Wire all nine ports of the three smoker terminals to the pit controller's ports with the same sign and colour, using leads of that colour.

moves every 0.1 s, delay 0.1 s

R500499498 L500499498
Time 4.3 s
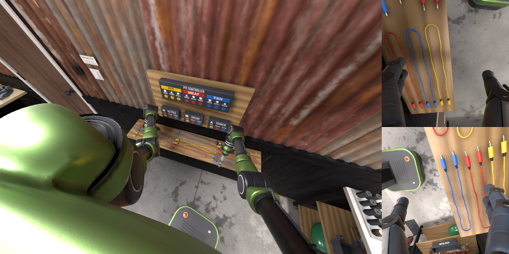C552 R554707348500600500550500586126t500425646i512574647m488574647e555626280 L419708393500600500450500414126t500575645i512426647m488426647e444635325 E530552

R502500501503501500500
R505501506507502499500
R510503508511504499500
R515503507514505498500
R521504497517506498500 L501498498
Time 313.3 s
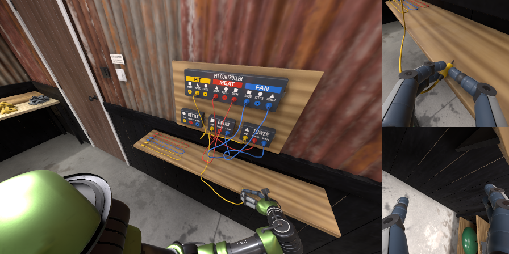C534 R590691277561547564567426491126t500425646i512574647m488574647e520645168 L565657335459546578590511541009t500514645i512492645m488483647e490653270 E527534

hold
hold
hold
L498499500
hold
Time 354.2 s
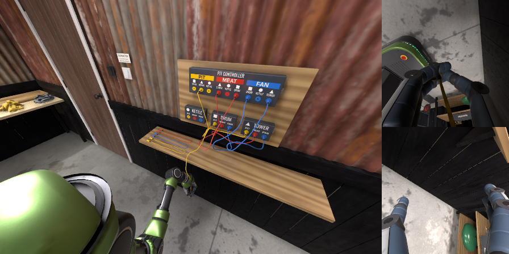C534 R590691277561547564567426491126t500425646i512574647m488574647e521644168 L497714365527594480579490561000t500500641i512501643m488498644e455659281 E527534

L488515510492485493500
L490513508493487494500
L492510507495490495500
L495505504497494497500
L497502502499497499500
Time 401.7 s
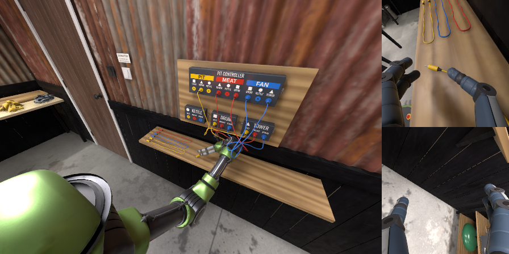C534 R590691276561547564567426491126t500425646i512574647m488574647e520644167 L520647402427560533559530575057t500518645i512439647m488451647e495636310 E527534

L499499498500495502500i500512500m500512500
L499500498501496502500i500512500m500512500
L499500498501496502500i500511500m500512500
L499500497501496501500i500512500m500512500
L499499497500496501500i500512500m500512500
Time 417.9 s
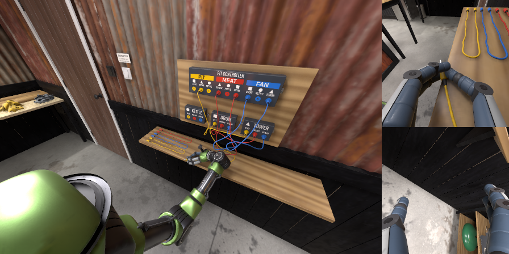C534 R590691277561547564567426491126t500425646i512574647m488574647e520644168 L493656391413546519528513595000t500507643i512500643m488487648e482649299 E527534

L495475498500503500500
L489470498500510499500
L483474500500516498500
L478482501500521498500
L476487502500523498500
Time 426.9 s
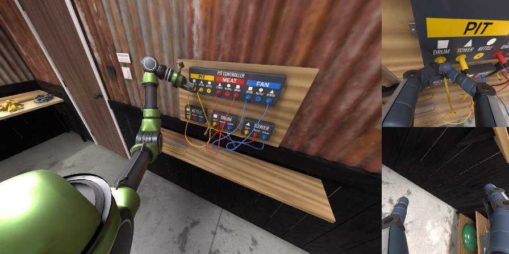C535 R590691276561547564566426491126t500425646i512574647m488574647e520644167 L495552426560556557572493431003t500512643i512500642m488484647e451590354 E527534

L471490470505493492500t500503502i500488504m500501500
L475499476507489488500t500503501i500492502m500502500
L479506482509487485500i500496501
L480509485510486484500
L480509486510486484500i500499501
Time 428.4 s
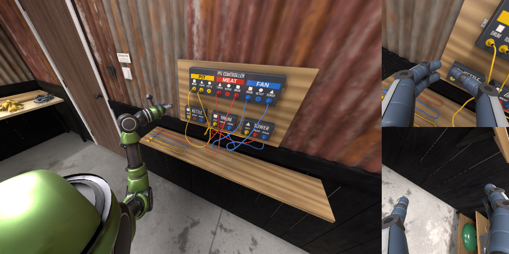C534 R590691277561547564566426491126t500425646i512574647m488574647e521645168 L460575408519520596596475486015t500517645i512485647m488484646e441644316 E527534

L473553495488482511500
L473553496487482511500
L473553496488481511500
L473553496488481511500
L473553496488481511500
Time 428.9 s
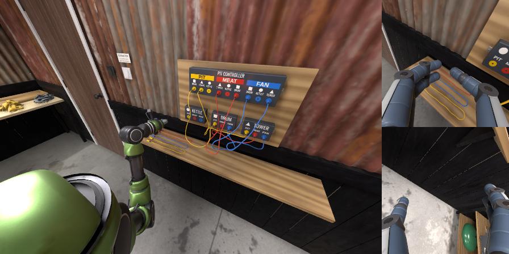C534 R590691277561547564566426491126t500425646i512574647m488574647e521644168 L447599406489537592598491516015t500517645i512485647m488484646e445651305 E527534

L473553496488482511500
L472554496488482511500
L473553496488481510500
L475551496489481510500
L483545495489480510500
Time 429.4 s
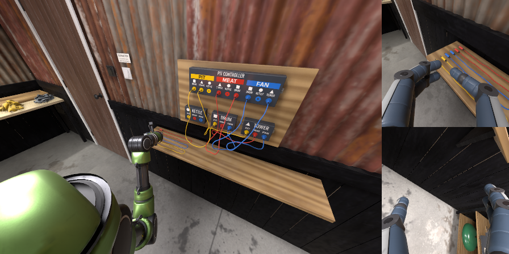C534 R590691277561547564566426491126t500425646i512574647m488574647e521644168 L435620405461548579591509539015t500517645i512485647m488484646e448655297 E527534

L493539494490480509500
L507528492491479507500
L518520490492478506500
L527510489493478505500
L531504489494479504500
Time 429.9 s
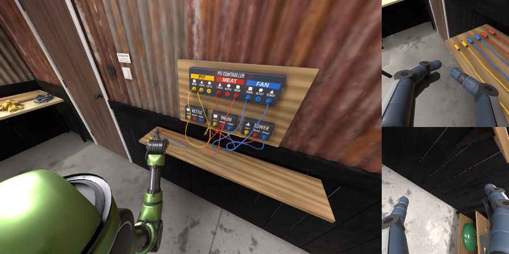C534 R590691277561547564566426491126t500425646i512574647m488574647e521644168 L436636401432551553571527564015t500517645i512485647m488484646e455656294 E527534

L529500491496483503500
L523499492497487502500
L513499495498492501500
hold
L501499498
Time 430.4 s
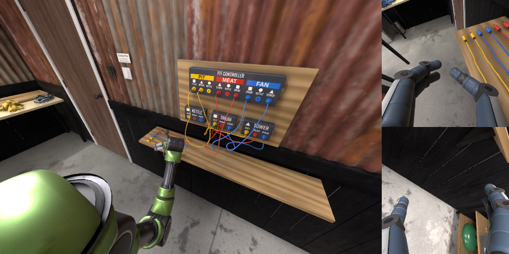C534 R590691277561547564567426491126t500425646i512574647m488574647e521644168 L445636398423551537558533575015t500517645i512485647m488484646e461654298 E527534

hold
L500499499
B500501500
B501509500
B502523500
B504538500
B505550500
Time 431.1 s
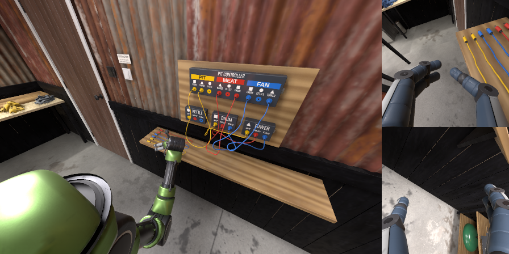C534 R589691277560547564567426491126t500425646i512574647m488574647e517645170 L444635399422551537557533575015t500517645i512485647m488484646e457654301 E527534

B506557500
B506558500
B505552500
B504541500
B502526500
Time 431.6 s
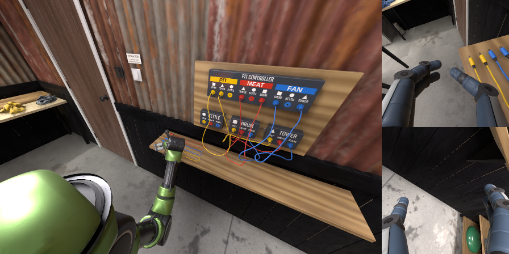C535 R591691276561547564566426491126t500425646i512574647m488574647e522644167 L445636398423552537558533575015t500517645i512485647m488484646e462654297 E527534

hold
hold
hold
hold
hold
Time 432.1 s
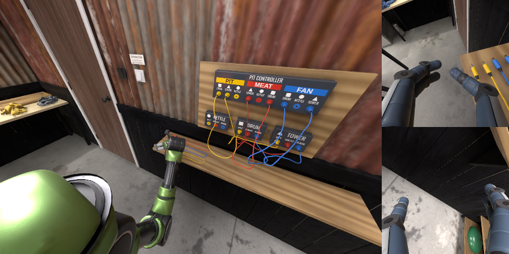C534 R590691277561547564567426491126t500425646i512574647m488574647e520644168 L445635398423551537558533575015t500517645i512485647m488484646e460654299 E527534

hold
hold
hold
hold
hold
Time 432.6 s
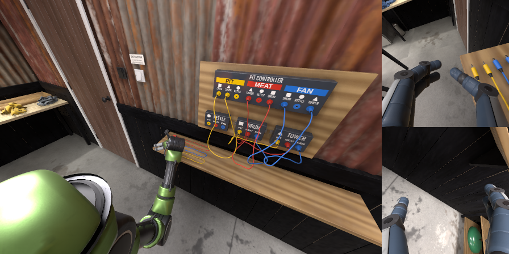C534 R590691277561547564566426491126t500425646i512574647m488574647e521644168 L445636398423551537558533575015t500517645i512485647m488484646e461654298 E527534

hold
L501501500
L506506506
L514514514
L522523523
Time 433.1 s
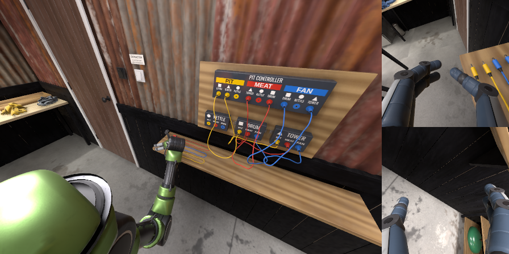C534 R590691277561547564566426491126t500425646i512574647m488574647e521644168 L445636399423551537558533575015t500517645i512485647m488484646e461654298 E527534

L526528527
L525526525
L520521520
L512512512
hold
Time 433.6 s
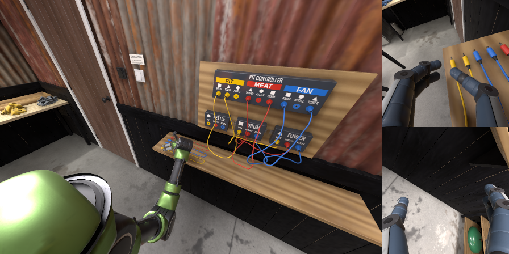C534 R590691277561547564567426491126t500425646i512574647m488574647e521644167 L455647409422551537557533575015t500517645i512485647m488484646e465652302 E527534

hold
hold
L494502503
L488505507t500495499i500504499m500504499
L481509512501499500500t500499500i500501500m500502500
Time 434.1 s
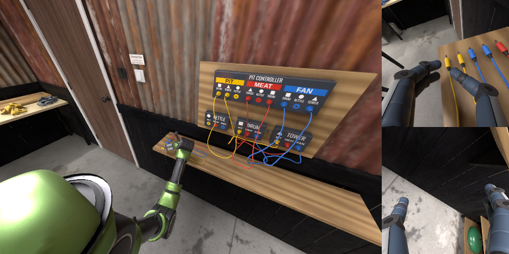C534 R590691277561547564567426491126t500425646i512574647m488574647e520644168 L455649412423551537557533575014t500516645i512485647m488485646e465651303 E527534

L478512514t500494498i500506498m500505499
L481514512t500501501i500499501m500500501
L487514508i500499501
L494510503
L497506500i500499500m500499500
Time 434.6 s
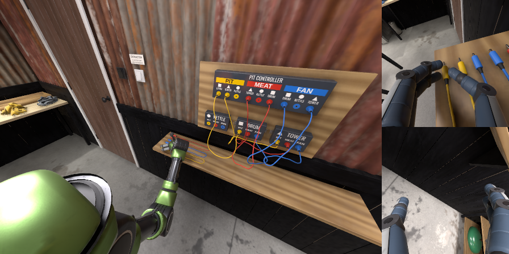C534 R590691277561547564566426491126t500425646i512574647m488574647e521644167 L448655416422551537557532576010t500514645i512487647m488487647e463651304 E527534

L498502495501503501500
L496501490502506501500
L495501487504507501500
L495500487506507499500
L496500489508505498500
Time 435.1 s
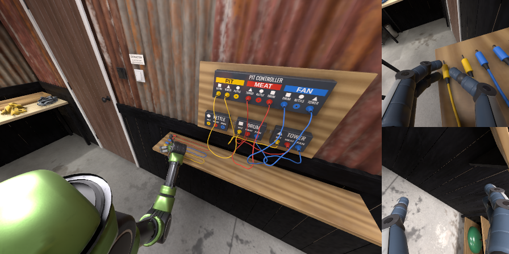C534 R590691277561547564566426491126t500425646i512574647m488574647e521644168 L447656413425549544562530573012t500515646i512486647m488486647e460654297 E527534

L497500492510503496500
L498501495511501495500
L498501496510500495500
L498501496509500496500
L499500496507500496500
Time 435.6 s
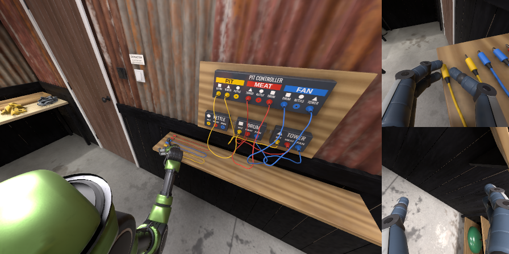C534 R590691277561547564567426491126t500425646i512574647m488574647e521644168 L446656411429547553565515574012t500515646i512486647m488486647e458657289 E527534

L499500497505500498500
hold
hold
hold
hold
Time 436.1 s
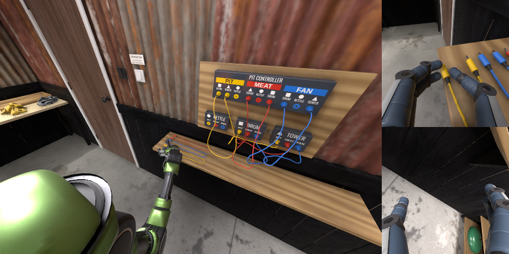C534 R590691277561547564566426491126t500425646i512574647m488574647e521644168 L446657411430546555565511575012t500515646i512486647m488486647e457658287 E527534

hold
Lt500497500i500503500m500502500
Lt500494500i500505500m500505500
Li500505500
Lt500499500i500506500m500501500
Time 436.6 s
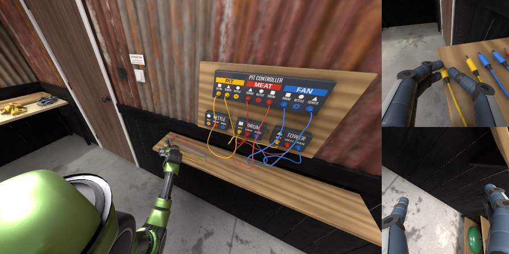C534 R590691277561547564566426491126t500425646i512574647m488574647e521644168 L446657411430546555565511575007t500512646i512489647m488487647e457658287 E527534

Li500506500m500500499
Lt500490495i500506497m500509496
Lt500478489i500513493m500518493
Lt500470482i500519488m500526488
Lm500528486
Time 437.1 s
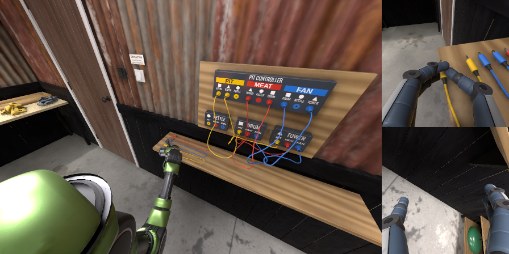C534 R590691277561547564566426491126t500425646i512574647m488574647e521644168 L446657411430546555565511575000t500505643i512500643m488485648e457658287 E527534

Lt500478486m500531483
Lt500480488m500532483
hold
hold
hold
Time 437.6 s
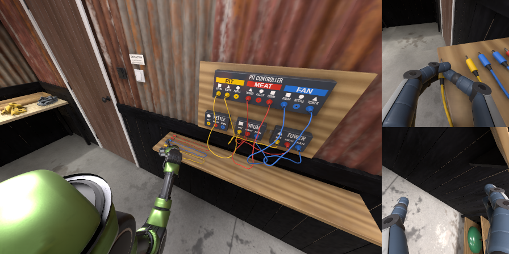C534 R590691277561547564566426491126t500425646i512574647m488574647e521644168 L446657411430546555565511575000t500504642i512500643m488485648e457658288 E527534

hold
L500486498500501499500
L501472495500502499500t500480489m500533482
L508460488499507497500
L516457481497513495500
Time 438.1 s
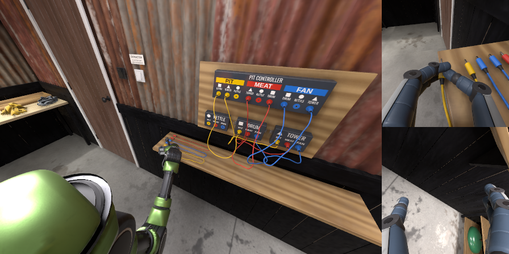C534 R590691277561547564566426491126t500425646i512574647m488574647e521644168 L446651410431547556567510574000t500504643i512501643m488485648e457658288 E527534

L523460475496518493500
L527465473496521492500
L528469472495522492500
L528471472495522492500
L528472472495522492500
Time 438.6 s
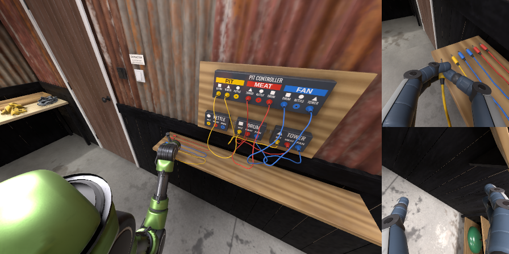C534 R590691277561547564566426491126t500425646i512574647m488574647e521644168 L458635399457557570587505550000t500504643i512501642m488486648e456658287 E527534

L528472472495522492500t500481489m500533480
L529472472495523492500
L528472473495522491500
L528472473494522491500
L528472474494522491500
